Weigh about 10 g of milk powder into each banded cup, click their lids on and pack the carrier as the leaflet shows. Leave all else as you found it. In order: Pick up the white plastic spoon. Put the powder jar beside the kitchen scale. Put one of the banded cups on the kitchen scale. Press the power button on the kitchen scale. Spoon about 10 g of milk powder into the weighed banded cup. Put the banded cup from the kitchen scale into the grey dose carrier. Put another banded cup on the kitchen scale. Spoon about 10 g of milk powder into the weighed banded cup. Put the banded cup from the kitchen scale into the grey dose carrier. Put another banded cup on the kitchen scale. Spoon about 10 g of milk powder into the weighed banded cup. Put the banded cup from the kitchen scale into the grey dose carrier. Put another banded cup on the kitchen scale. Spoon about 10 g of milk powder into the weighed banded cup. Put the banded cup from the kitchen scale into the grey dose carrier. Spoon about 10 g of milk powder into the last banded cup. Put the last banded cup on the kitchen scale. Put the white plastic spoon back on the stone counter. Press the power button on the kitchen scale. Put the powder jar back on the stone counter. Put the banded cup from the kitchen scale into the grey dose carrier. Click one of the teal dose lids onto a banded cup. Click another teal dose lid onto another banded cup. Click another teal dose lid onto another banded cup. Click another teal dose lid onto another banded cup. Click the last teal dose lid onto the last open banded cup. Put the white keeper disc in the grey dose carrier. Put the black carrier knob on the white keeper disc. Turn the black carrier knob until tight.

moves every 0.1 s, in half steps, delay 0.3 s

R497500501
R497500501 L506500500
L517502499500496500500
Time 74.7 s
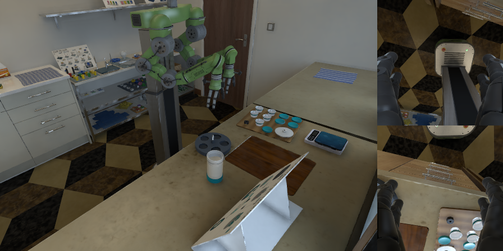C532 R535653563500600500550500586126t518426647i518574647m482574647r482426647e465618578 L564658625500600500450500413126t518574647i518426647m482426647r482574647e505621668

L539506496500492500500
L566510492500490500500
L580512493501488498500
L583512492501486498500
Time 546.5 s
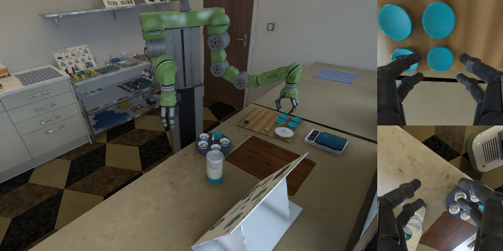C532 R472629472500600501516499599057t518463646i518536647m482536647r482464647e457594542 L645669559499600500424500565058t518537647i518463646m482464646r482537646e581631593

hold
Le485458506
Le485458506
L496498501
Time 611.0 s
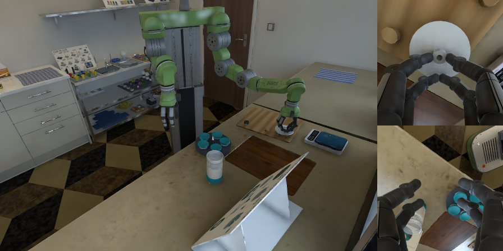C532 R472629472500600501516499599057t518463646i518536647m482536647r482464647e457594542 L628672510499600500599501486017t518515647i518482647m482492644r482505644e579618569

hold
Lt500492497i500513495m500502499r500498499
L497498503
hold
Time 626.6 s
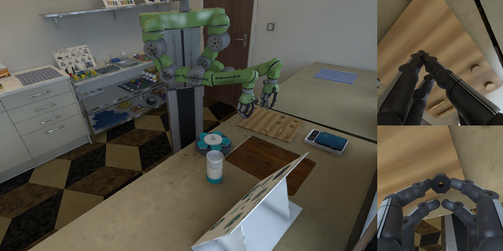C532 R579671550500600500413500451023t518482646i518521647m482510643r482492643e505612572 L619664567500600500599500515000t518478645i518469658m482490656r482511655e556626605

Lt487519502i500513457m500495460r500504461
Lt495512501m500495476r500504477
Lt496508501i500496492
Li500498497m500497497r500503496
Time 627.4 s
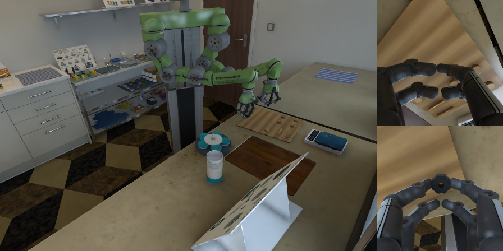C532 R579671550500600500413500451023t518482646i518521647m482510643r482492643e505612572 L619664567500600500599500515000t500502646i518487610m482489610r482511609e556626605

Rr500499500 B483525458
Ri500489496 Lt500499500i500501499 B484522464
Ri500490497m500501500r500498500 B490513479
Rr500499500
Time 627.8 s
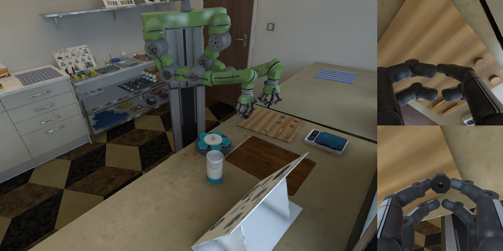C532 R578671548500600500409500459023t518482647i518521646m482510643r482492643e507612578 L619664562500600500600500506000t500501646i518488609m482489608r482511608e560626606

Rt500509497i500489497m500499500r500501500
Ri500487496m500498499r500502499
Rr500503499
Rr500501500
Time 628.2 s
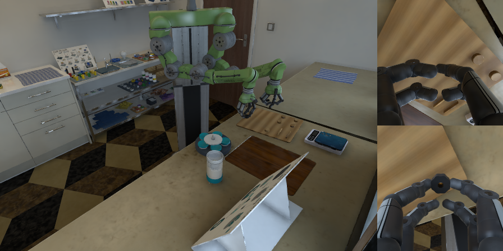C532 R579671549500600500407500462023t518482647i518521646m482511643r482491643e507612580 L620664561500600500600500502000t500500646i518489608m482489608r482511608e562626607

Ri500488496
Rt500508497m500501500r500499500
Ri500489496m500502501r500499500
hold
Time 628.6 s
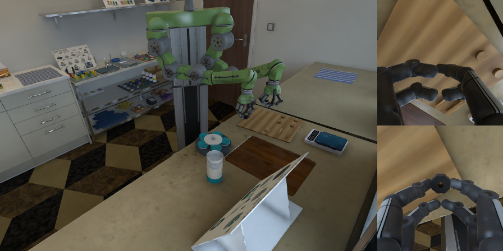C532 R578671549500600500407500462023t518482647i518521647m482509643r482493643e507611580 L620664561500600500600500502000t500500646i518489608m482489608r482511608e562626607

Ri500488496m500500501
Rt500509497i500487496m500498500r500501500 L497498501 B505504507
Rm500498499 B516512520
B528520534
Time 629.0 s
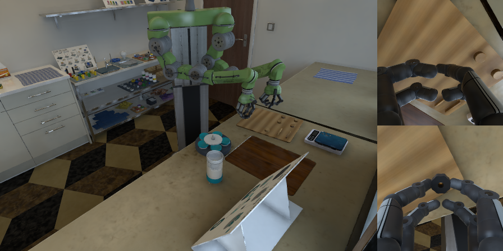C532 R578671549500600500407500462023t518482647i518521646m482511644r482492643e507612580 L619664561500600500600500503000t500500646i518489608m482489608r482511608e562626607

Rt500508497i500488496m500501500r500499500 B532523540
Ri500489497 B528520534
Rm500502501r500498501 B517512520
hold
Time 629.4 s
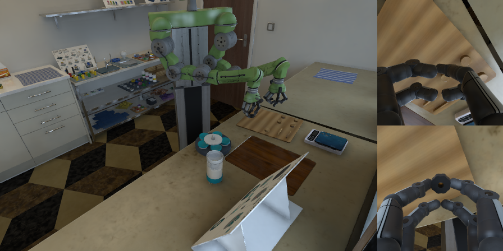C532 R593671548500600500411500454023t518482647i518521646m482509643r482493643e520611572 L633664564500600500599500511000t500500646i518489608m482489608r482511608e573626603

Ri500487496m500499500r500501500
hold
hold
Ri500488496m500501500
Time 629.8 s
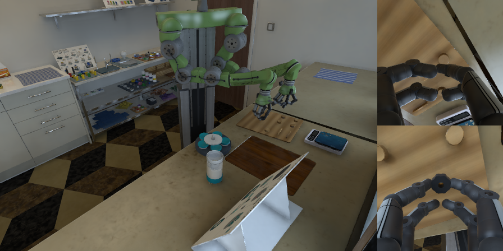C532 R600671547500600500413500451023t518482647i518521647m482510643r482491643e525612570 L639664564500600500599500515000t500500646i518489608m482489608r482511608e576626603

Rr500499500
Rt500507498i500489497
Ri500490497m500501501r500498501
Ri500489496r500499500
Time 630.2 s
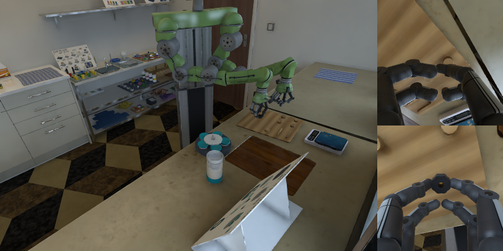C532 R600671547500600500413500451023t518482647i518521647m482510643r482492643e526611569 L640665564500600500599500515000t500500646i518489608m482489608r482511608e577626602

L492494506
B500503494
R501500498i500490497 B499510480
Ri500491498m500501500r500499501 B498519463
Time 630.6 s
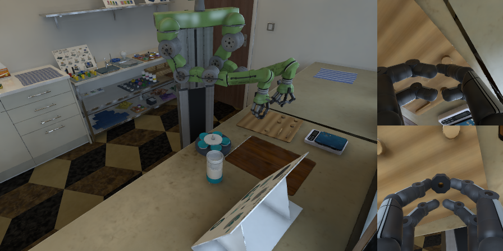C532 R600671547500600500413500451023t518482647i518521646m482511644r482491643e526612569 L639664564500600500599500515000t500500646i518489608m482489608r482511608e577626602

B497527449
B496531441
Rt500506498r500499500 B496530441
Ri500491497m500501500 B497526448
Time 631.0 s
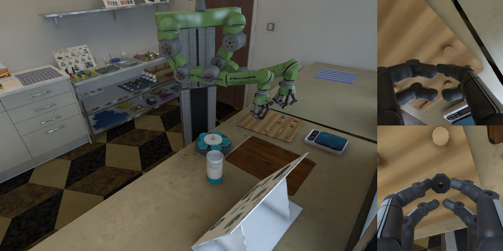C532 R599671540500600500408500460024t518482647i518521647m482512644r482490644e528611570 L640664553500600500600500505000t500500646i518489608m482489608r482511608e582626598

Rt500505498r500499500 B498519463
Rm500501500 B499510481
Rt500506498i500490497
Rt500508497i500489497m500497499r500503499
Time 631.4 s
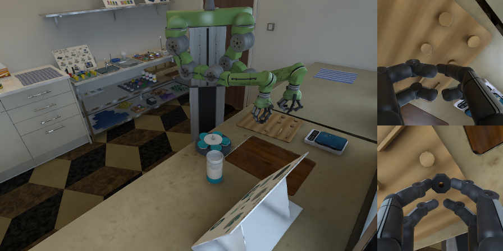C532 R598671531500600500403500475024t518482647i518521647m482513644r482489644e531612572 L640665538500600500599501489000t500500646i518489608m482489608r482511608e589626591

Rt500510496i500487496m500495498r500505498
hold
Rt500510497i500486496
Rr500501500
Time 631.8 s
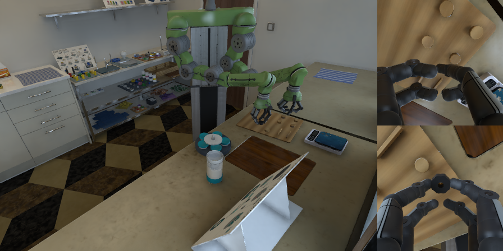C532 R596671531500600500403500475023t518482647i518521646m482511644r482491643e531612572 L639664537500600500599500488000t500500646i518489608m482489608r482511608e589626591

hold
Rt500508497i500488496m500501501r500499501
Rt500507497i500490497m500503501r500497501
Rt500506498i500492498m500505502r500495502
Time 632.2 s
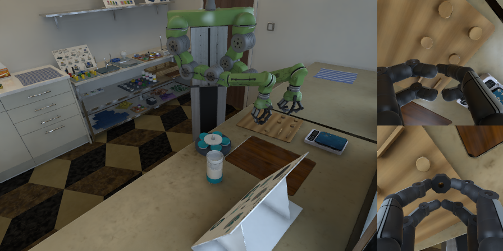C532 R597671531500600500403500475023t518483647i518521647m482509643r482493643e531611572 L640665537500600500599500489000t500500646i518489608m482489608r482511608e590626591

R490496499500498500500t500505498i500493498m500505502r500495502
R475494492500496500500t500506498i500491498m500502501r500498501
R451492482500490500500t500507498i500489497m500499500r500501500
R427488472500486500500m500497499r500503499
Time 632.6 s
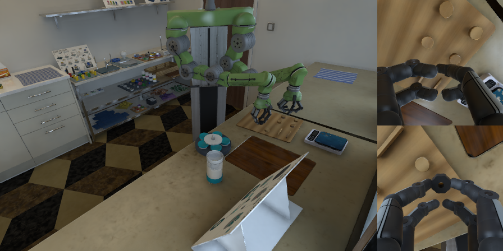C532 R596671531500600500403500475024t518482647i518522647m482513644r482489644e531612572 L640664538500600500599500488000t500500646i518489608m482489608r482511608e589626591

R410486466500484500500m500498499r500502499
R405486462500482500500i500490497m500500499r500500499
R405484462499482502500t500506498i500492498m500502501r500498501
R405484462499482502500t500505498i500493498m500503501r500497501
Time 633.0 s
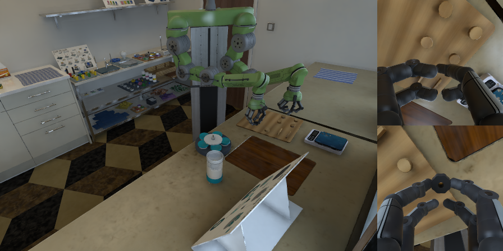C532 R580668524501600500407501464023t518482647i518521647m482511644r482491644e521614572 L640664537500600500599500488000t500500646i518489608m482489608r482511608e589626591

R407486463501482503500t500506498i500492498m500502501r500498501
R408486461501482503500
R406486460499482502500i500491497m500499500r500501500
R403486461499482502500e461498496
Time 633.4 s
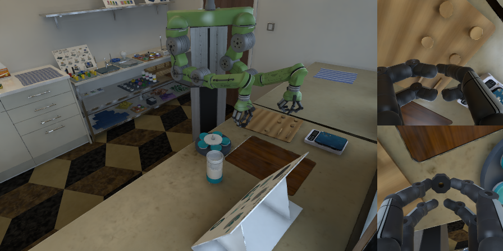C532 R562666517501600500411501454024t518482647i518522647m482513645r482489645e509614573 L640664538500600500599500488000t500500646i518489608m482489608r482511608e590626591

R403484461499482502500e465504491
R406484460501482503500e468500487
R408484461499482502500i500492498m500501500r500499500e470494488
R411486464499482502500e473496487
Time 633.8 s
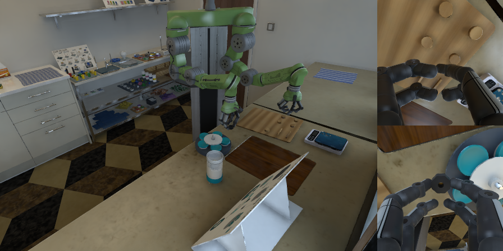C532 R542663508501600500418501442024t518482647i518521647m482513645r482489645e500613572 L640664538500600500599500489000t500500646i518489608m482489608r482511608e590626591

R427490472499486502500e479498487
R452492480500492500500e487496489
R473494491500496500500i500491497m500499500r500501500e494496492
R490496499499498502500t500507498i500490497e499498496
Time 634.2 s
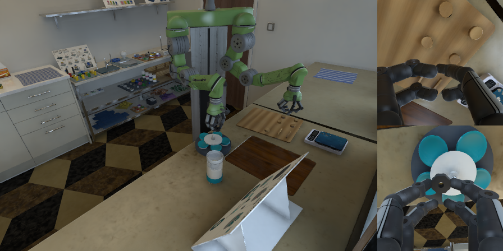C532 R523660500501600500427500432024t518482647i518522647m482513645r482488645e494613570 L640664537500600500599500489000t500500646i518489608m482489608r482511608e590626591

Re501500498
hold
Rt500505498i500492498m500501500r500498500
Ri500494498m500503500 L489498496499502502500
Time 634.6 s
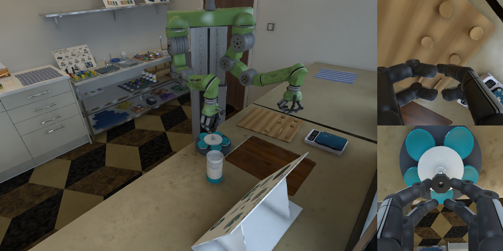C532 R521659499500600500428500431023t518482647i518521647m482513645r482489645e493612569 L640664538500600500599500488000t500500646i518489608m482489608r482511608e590626591

Rt500504499m500503501r500497501 L477498486497506501500
Rt500505498i500493498m500501500r500499500 L457498471494514504500
Rt500508498i500488497m500496499r500504499 L435498455493520508500
Rt500509497i500487496m500494498r500505498 L422500444491524508500
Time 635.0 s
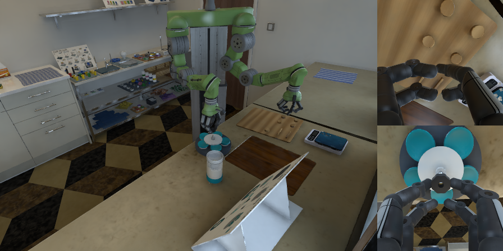C532 R521659499500600500428500431024t518482647i518522647m482515645r482488645e493612569 L638664536499600500599501486000t500500646i518489608m482489608r482511608e589626591

Rr500505498 L417500441491526509500
Rt500507497i500489497m500499500r500501500 L415498440490526511500e492502485
Rt500506498i500491498m500503501r500498501 L417498441490526511500e493500483
Rt500505498i500493498m500505502r500496502 L417500439488526511500e494504479
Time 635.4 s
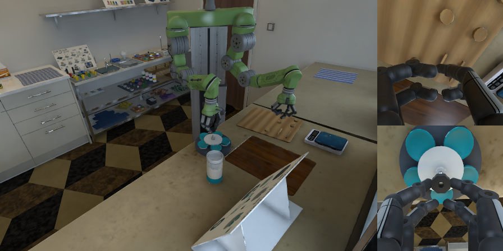C532 R521659499500600500428500431023t518482647i518521647m482510643r482492643e493612569 L620665523492600494594506467000t500500646i518489608m482489608r482511608e587628589

Rr500495501 L415500440488526511500
Rt500504499i500494498m500503501r500496501 L414498442489526509500
Ri500493498m500501500r500499500 L411498445489526509500
Rt500506498i500490497m500498499r500502499 L408498453488526511500
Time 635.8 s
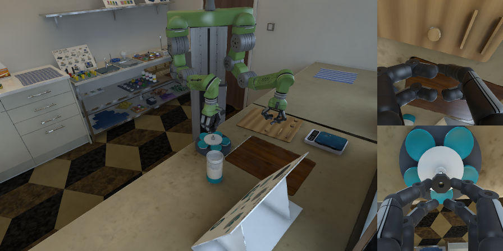C532 R521659499500600500428500431024t518482647i518522647m482514645r482488645e493613569 L603665511484598490587509451000t500500646i518489608m482489608r482511608e586628584

Rt500508498i500489497m500496499r500504499 L403498461486526510500
Rt500508497 L399500475484526509500
Ri500490497m500498500r500502500 L397500487484526509500
Rt500506498i500492498m500502501r500498501 L398502502484526509500
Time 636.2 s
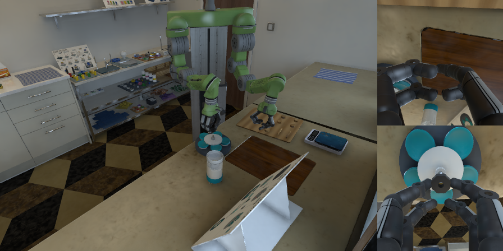C532 R521659499500600500428500431023t518482647i518521647m482512645r482489644e493613569 L580665499475596486573510432000t500500646i518489608m482489608r482511608e583631579

Rt500504499i500493498m500504501r500497501 L398506516484526509500
Rt500503499i500494498m500505501r500496501 L400508528482524509500
Ri500495499r500496501 L408508535483522507500
L426508532487518506500
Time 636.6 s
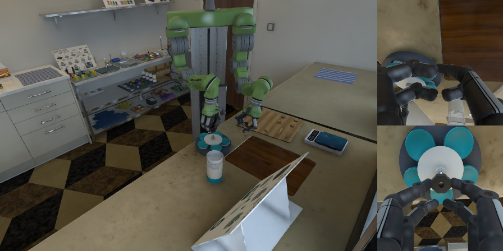C532 R521659499500600500428500431024t518482647i518522647m482513645r482489645e493612569 L561666499467593483559506420000t500500646i518489608m482489608r482511608e579636582

Rt500505498i500493498m500499500r500501500 L451504522492512506500
Rt500507498i500490497m500496499r500504499 L475502513497508503500
Rt500508497i500488496m500495498r500506498 L492500506497504501500
Ri500489497r500504499
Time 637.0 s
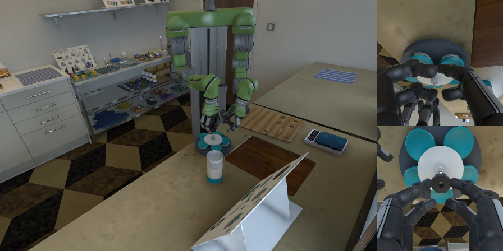C532 R521659499500600500428500431024t518482647i518522647m482516646r482486645e493612569 L545667505461590479548500412000t500500646i518489608m482489608r482511608e577641590

Rt500506498i500490498m500499500r500501500
Ri500491498m500501501r500498501
R499508502t500505499i500492498m500502501r500497501 L499506502
R502522501t500504499i500493498m500503501r500496501 L499518502
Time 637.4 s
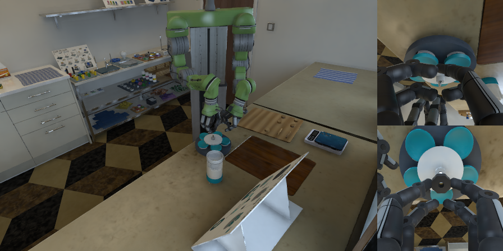C532 R521659499500600500428500431023t518483647i518522647m482512644r482490644e493613569 L544668506460589479547500412000t500500646i518489608m482489608r482511608e577641590

R502526501t500503499i500494498m500504501 L502530501
R499520502i500495499r500497501 L502538501
R499512502m500503501r500497501 L501534503
R501508503i500494498m500501500r500499500 L499524502
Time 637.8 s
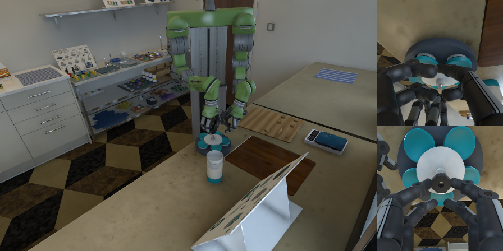C532 R521663499500600500428500431024t518482647i518522647m482515645r482487645e493615569 L544671506460589479547500412000t500500646i518489608m482489608r482511608e577642591

Rt500505498i500493497m500499499r500501499 L499516502
R499500504i500492497m500497499r500503499 L499512502
Rt500507498i500491497m500496499r500504499 L499508502
R497500501t500509497i500487496m500493498r500507498
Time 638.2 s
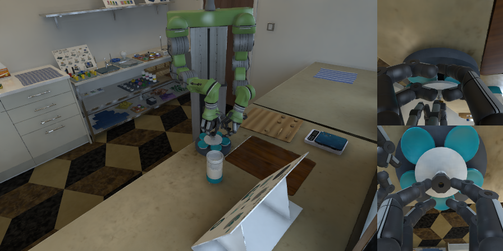C532 R521665499500600500428500431024t518482647i518522647m482516646r482485645e493616569 L544678506460589479547500412000t500500646i518489608m482489608r482511608e577644593

Rt500510497i500486496m500493498r500507498
R498500499t500508497i500487496m500497499r500503499 Lt500501501
Rt500507497i500490497m500502500r500498500
R500500500t500505498i500492498m500505501r500495501 Lt501502502
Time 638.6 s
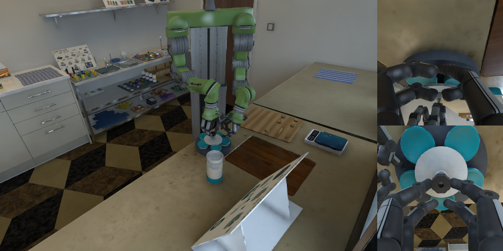C532 R521666499500600500428500431023t518482647i518521647m482510644r482492644e493616570 L544678506460589478547499412000t500499646i518489608m482489608r482511608e577644593

R500502500t500504499i500494499m500506502r500494502
R499502502t500505498i500492498m500503501r500497501
R499506504t500508497i500488496m500497499r500503499 Lt501503502
R499510504
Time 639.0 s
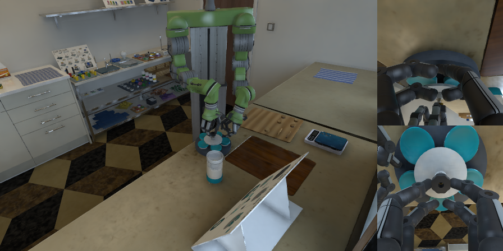C532 R521666498500600500428500431024t518482647i518522647m482513644r482489644e493616569 L544678506460589478547499412000t500499646i518489608m482489608r482511608e577644593

R499508502t500509497i500487496m500496498r500504498
hold
Rm500499500r500501500 L499504502t502504502
hold
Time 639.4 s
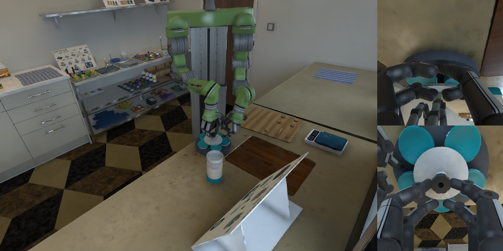C532 R521667499500600500428500431023t518482647i518521647m482510643r482492643e493617570 L544678506460589478547499412000t500499647i518489608m482489608r482511608e577644593

Rm500499500r500501500
R503502505500532500500
R510502508502578501500t500507498i500489497m500501501r500499501
R515502507502602501500i500490497m500502501r500498501
R516502503500610500500i500491497m500503501r500497501
R516502501500610500500t500506498i500492498m500503501r500497501 Lt502504502
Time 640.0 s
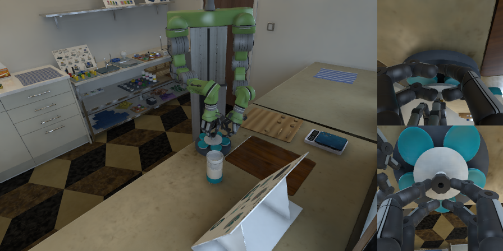C532 R522667499500600499417500444023t518482647i518521647m482509643r482492643e494618570 L544678506460589478547500412000t500499646i518489608m482489608r482511608e577644593

R516502497500610500500m500503501
R515502492500612500500m500501500r500499500
R511502491500610500500t500507498i500490498m500499500r500501500
R510502489500610500500i500489497m500498499r500502499
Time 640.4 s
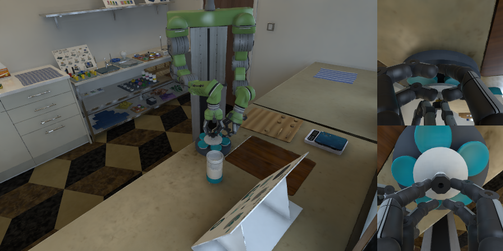C532 R525667499500600500402500522023t518482647i518521647m482512644r482489644e495623568 L544678506460589478547500412000t500500646i518489608m482489608r482511608e577644593

R507502485500612500500t501508498m500497499 Lt501504503
R503502484500610500500t501507498m500499500
R499502485501610498500i500491497m500501500r500499500
R497502484501610498500t500505498i500492498m500503501r500498501
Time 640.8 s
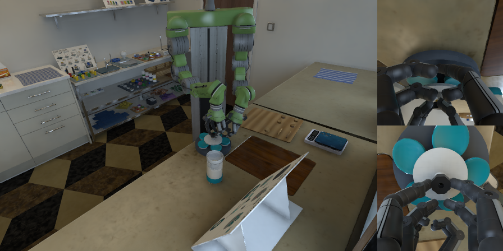C532 R528667497500600499450500586023t518482647i518521647m482512644r482490644e498626564 L544678506460589478547500412000t500500646i518489608m482489608r482511608e577644593

R492502485500610500500i500493498m500503501r500497501e501504484 Lt502505502
R489502488500612500500e499498491
R487502489500612500500t500506498i500491498m500499500r500501500e496500492
R484502491500610500500t500508498i500488497m500497499r500503499e494504492
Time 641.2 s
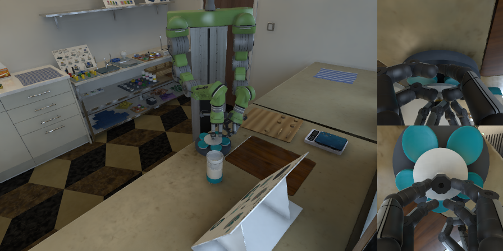C532 R528667493500600500538500592024t518482647i518522647m482513645r482489644e499628560 L544678506460589478547500412000t500499647i518489608m482489608r482511608e577644593

R483502494500610500500t500508497i500487496m500495498r500505498e493506496 Lt501505503e501502498
R482502498500610500500m500497499r500503499e491502501
R480502502500610500500t501506498i499489497m500501500r500499500e490500505
R481502506500610500500i499490497e491500508 Le501504498
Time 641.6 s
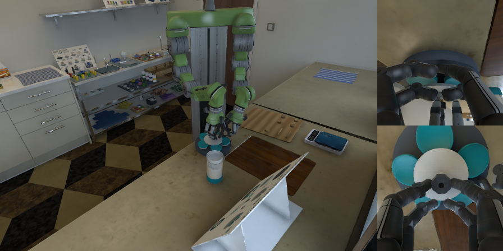C532 R525667491500600500590500544023t518483647i518522647m482512644r482490644e498628559 L544678506460589478547500412000t500500646i518489608m482489608r482511608e577644593

R482502509500610500500t500505499i499491498m500503501r500497501e490502511
R485502512500610500500i499490497m500501500e492504510
R487502515500610500500t500506498i499489497m500499500r500501500e494504511
R491502516500608500500m500499500r500501500e493500515 Lt502506503e500500500
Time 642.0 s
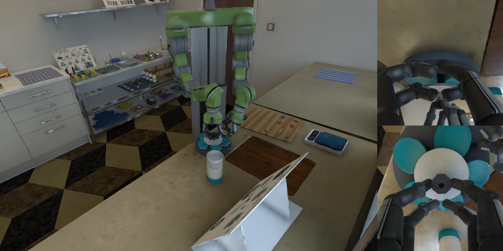C532 R521668491500600500589500454023t519483647i518522647m482512644r482490644e496628560 L544678506460589478547500412000t500500647i518489608m482489608r482511608e577644593

R494502517500610500500i499490497m500500501r500500501e494498517 Le500504500
R496502518500610500500t500506498m500501500r500499500e497506514
R500502519500608500500t500505498i499491498m500502500r500498500e498512512
R502502513502576501500i499492498m500502500r500498500e499510508 Lt501505503
